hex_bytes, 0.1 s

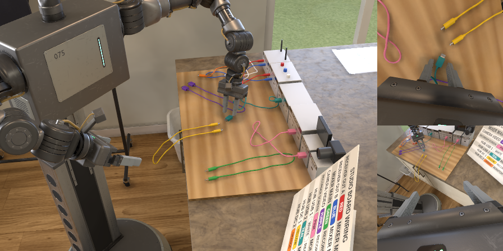R -210 670 764, 51 66 55, 73 0 -68, 110. L 111 976 1330, -14 97 -20, -84 0 55, 33. Base. Camera 1028, -4 62 79, 100 6 0

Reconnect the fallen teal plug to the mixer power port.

8008008008008008000007E8803851800800800B3E800800800
